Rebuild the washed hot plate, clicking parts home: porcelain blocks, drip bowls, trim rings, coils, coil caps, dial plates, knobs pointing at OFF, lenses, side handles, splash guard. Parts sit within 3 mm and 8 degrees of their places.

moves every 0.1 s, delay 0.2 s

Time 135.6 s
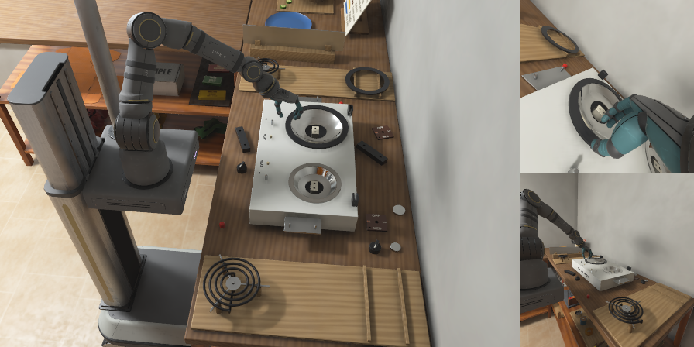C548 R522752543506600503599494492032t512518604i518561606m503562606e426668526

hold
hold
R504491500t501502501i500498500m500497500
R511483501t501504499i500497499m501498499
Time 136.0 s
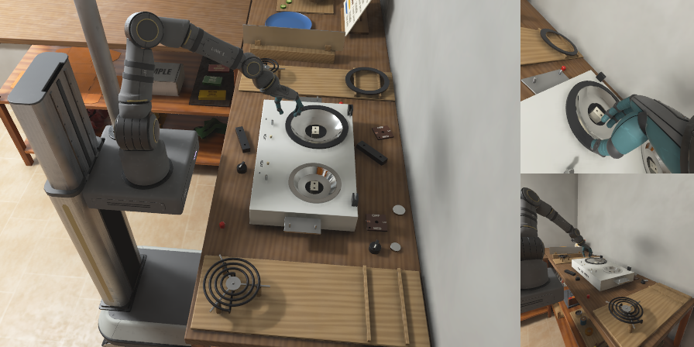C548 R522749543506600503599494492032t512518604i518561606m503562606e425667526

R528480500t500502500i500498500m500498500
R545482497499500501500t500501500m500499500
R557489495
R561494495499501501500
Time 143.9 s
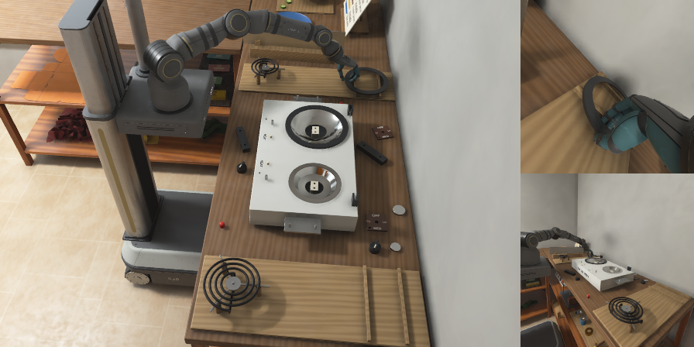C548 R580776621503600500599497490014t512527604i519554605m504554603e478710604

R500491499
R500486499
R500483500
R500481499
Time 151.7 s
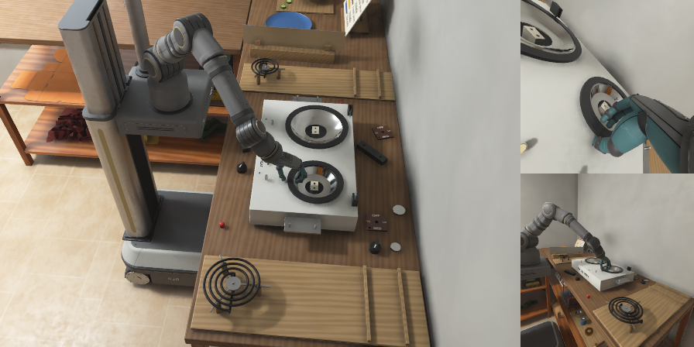C548 R522761482502600501600498492028t512520604i519560605m504560604e455674535

R500490500i500501501
R500482500t500499500
R500474500
R500473500
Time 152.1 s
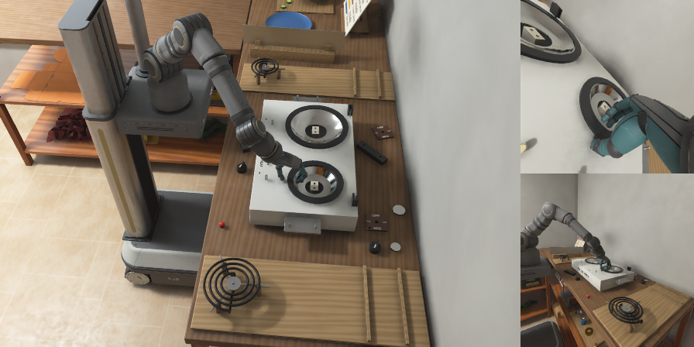C548 R522759482502600501600498492032t512517605i518561605m504561605e454674536

R500475500
R500482500
hold
hold
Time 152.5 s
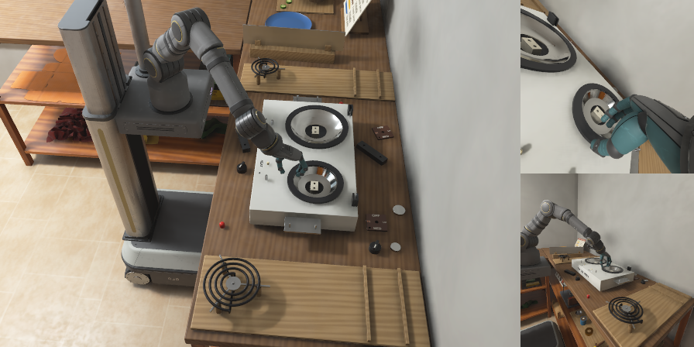C548 R521752482502600501600498492032t512517604i518562606m504561605e453672538

hold
hold
hold
Rt500498501i500503500m499501500
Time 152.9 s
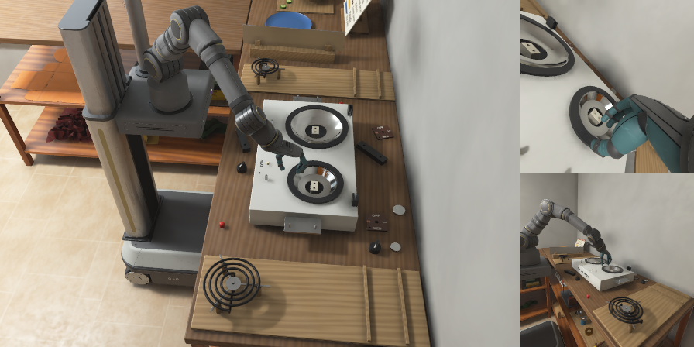C548 R521750482502600501600498492032t512517604i518562606m504561605e453671538

Rt500488502i500515499m499509501
Rt500470498i500533494m499525498
Rt499461490i500542487m500540491
Rt500463484i499534485m500537488
Rt500477485
Rt501489490m500514491
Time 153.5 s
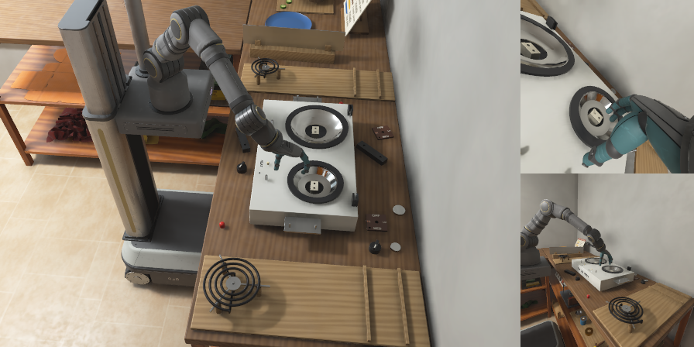C548 R521750482502600501600498492081t512486602i518597599m503591602e453671538

hold
Ri500501499
hold
Re495499497
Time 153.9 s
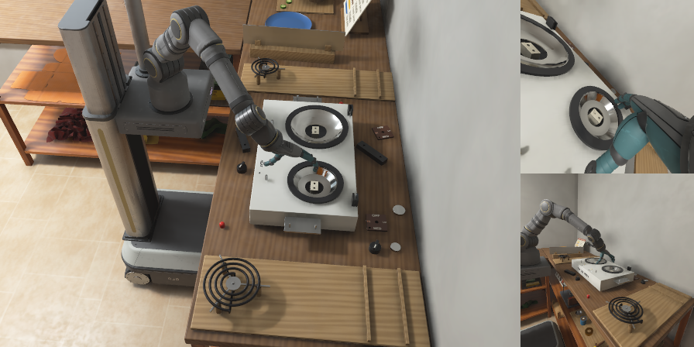C548 R521750482502600501600498492081t513470589i517609590m503609592e453671538

Re490499493
Re487499491
R500495502t500505505i500495504m501495504e486497493
R500486505e487494499
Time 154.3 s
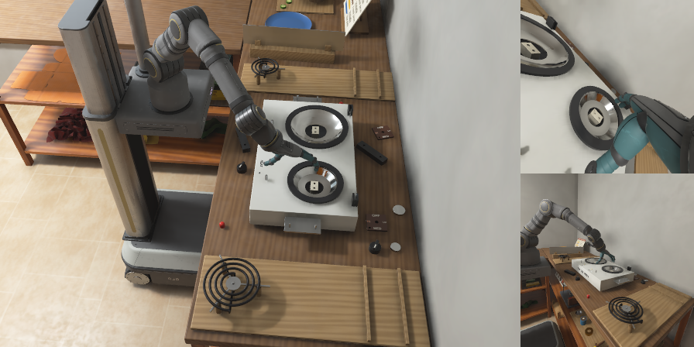C548 R521750482502600501600499492081t513469589i517610590m503611591e451671537

R503482515499502500500m500495504e489488510
R510486533499506500500i500496504m500495504
R522495550500510500500i500496503
R536503561500512500500t500501501
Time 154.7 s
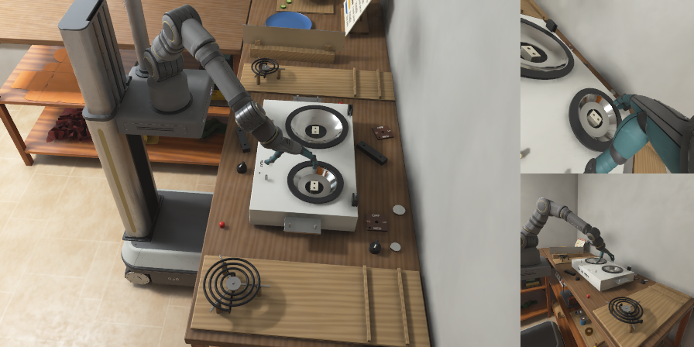C548 R522746484502600501600498491081t513474594i517605594m504606595e447668539

R546507566500513500500t500502502
R550509570500512501500t499500500i500498501
R548508574500511500500i501500500
R543508578500510500500t500501500i500499500m500499500
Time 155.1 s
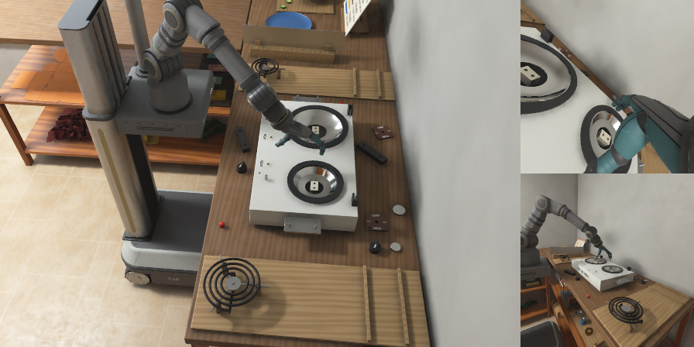C548 R532747503501600501598499479081t513476595i517601596m504603597e451665549

R536507582500509500500t500504502i500498501m500498501
R530506585500509500500t501500500i500501500m500500501
R523505587500508499500t500503502i500499501m500499501
R517505589500507499500t500499500i500502500m500501500
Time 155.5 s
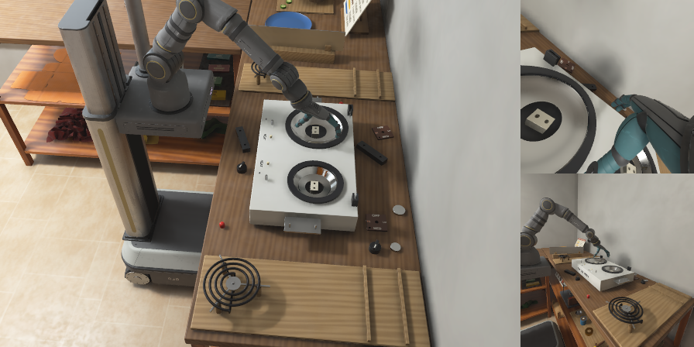C548 R544749523500600500595500469081t513477596i518600597m504602597e456665558

R509505590500507500500
R503505590500507500500i500501499
R496504590500507500500
R489504590500507499500
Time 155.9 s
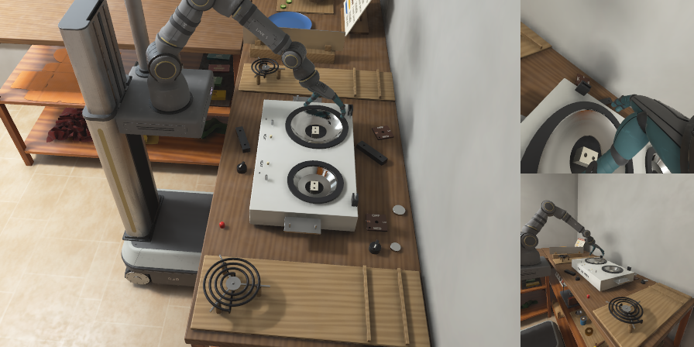C548 R551752553500600500592500461081t513477596i518602597m504602598e459667581

R481505588500506500500
R474505586500506500500e468513556
R467505583500507500500e463514551
R460505581500507500500
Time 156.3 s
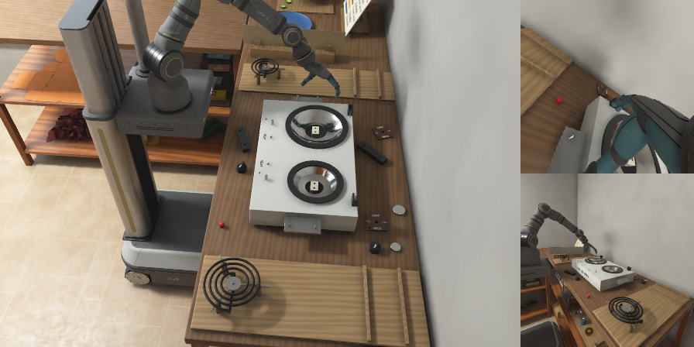C548 R547753581500600500589500454081t513477596i518601596m504602598e452670599

R454505577500508500500
R448506572500508500500
R442507566500508500500
R437508560500509500500
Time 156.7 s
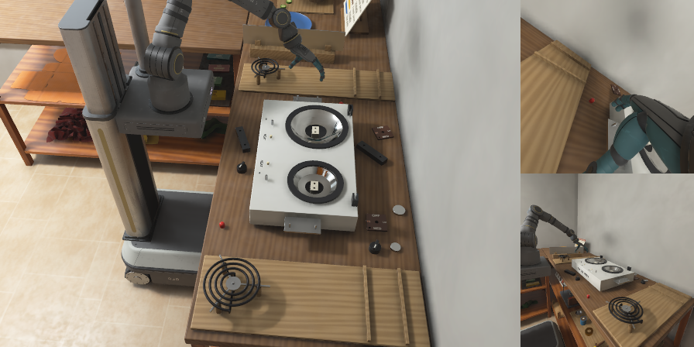C548 R535755606500600500585500447081t513477596i518602596m504602598e439674613

R436507551500509501500
R441507539500509501500
R451506525500508501500
R464504512
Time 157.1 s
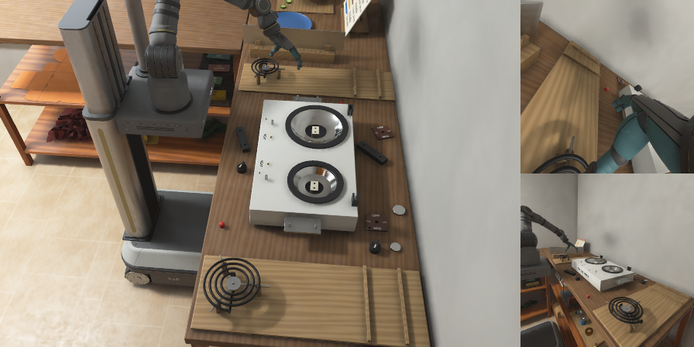C548 R519757623501600500580499440081t513477596i518602596m504602598e427677618

R477502503
R488501499
hold
hold
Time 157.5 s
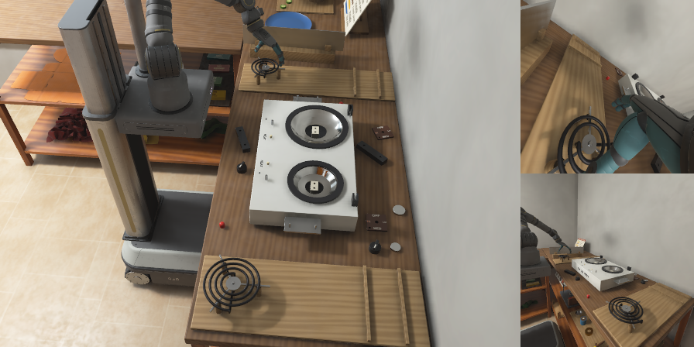C548 R505759629500600500576499435081t513477596i518602596m504602598e418677618

R500500499
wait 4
R501499498
hold
hold
hold
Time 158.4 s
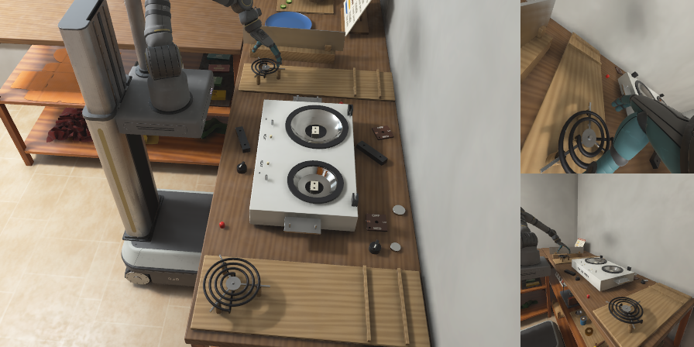C548 R504759629500600500576500435081t513477596i518602596m504602598e417677618

R498509500500501500500
R496518501
R496524501
R498524500
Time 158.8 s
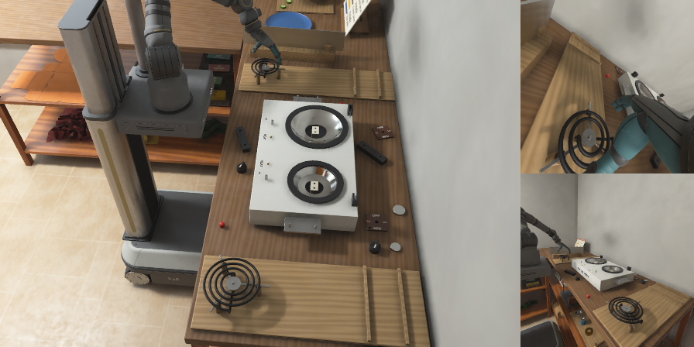C548 R504760629500600500576500435081t513477596i518602596m504602598e417677618

R499522499
R499520499
R500514499501500500500
hold
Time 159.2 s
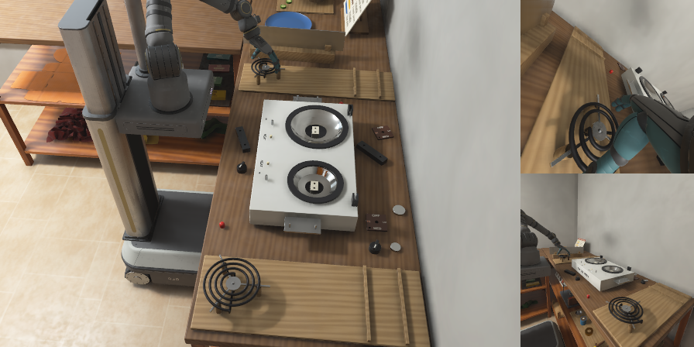C548 R503768629500600499575500434081t513477596i518602596m504602598e418681621

hold
hold
hold
Rt500502501i500498501m500497502
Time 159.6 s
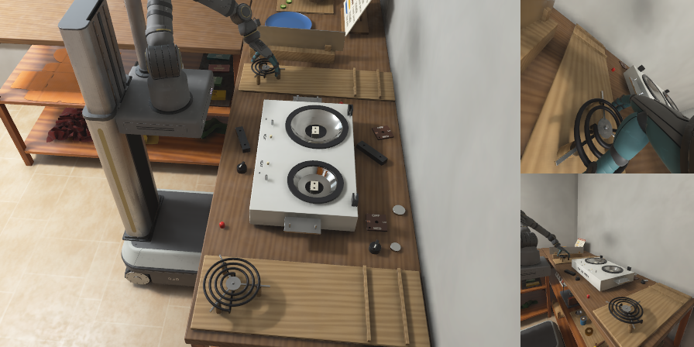C548 R503770629500600500575500434081t513477596i518601596m504602598e418682622

Rt500508505i500493505m500491506
Rt500512507i500489507m500487507
Ri500489507m500488506
Rt500499499i500495503m500494503
Rt501502501m500500499
Rt500515505i500491503m500500499
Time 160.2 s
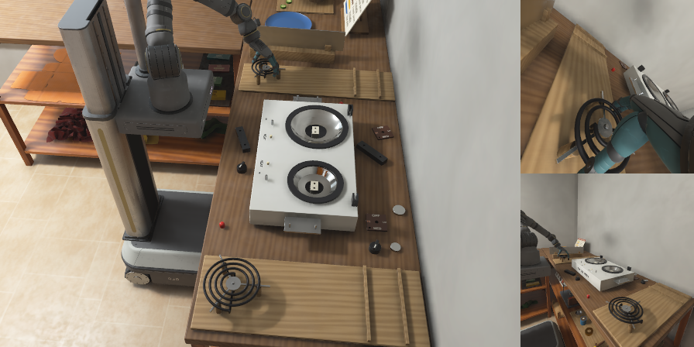C548 R503770629500600500575500434081t512482600i518597601m503591605e418682622

Rt500517506i500492502m500499499
hold
Rt501514505
hold
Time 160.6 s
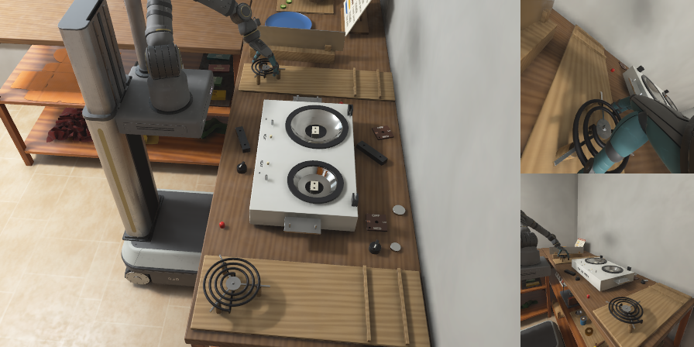C548 R503769629501600500575499434081t512482600i518597601m503590604e418682622

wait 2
Re505496498
Re509493495
R500501500
R500500500
R500495500
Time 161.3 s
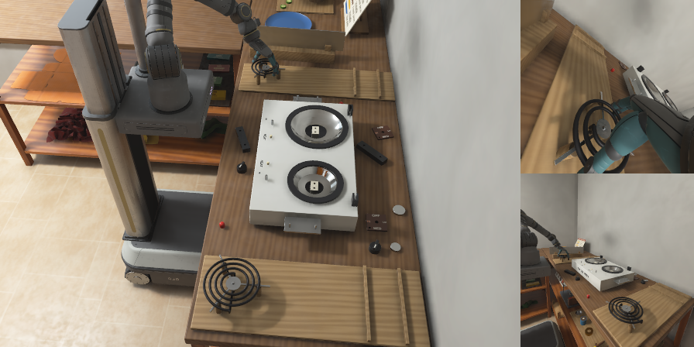C548 R503769629501600500575500434081t512482600i518597601m503590604e419681621

R500489499
R501483499
R501477498
R501474499
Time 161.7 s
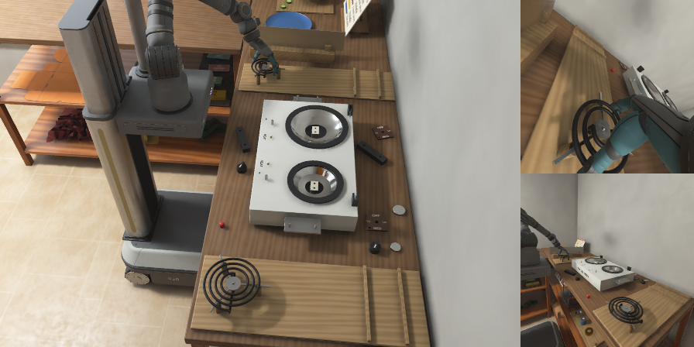C548 R503768630500600500575500434081t513482600i518595601m503590604e420678619

R500473499t500516505i499493502m501497501
R503471497
R506470495t500518506i498492503m501496501
R516471487
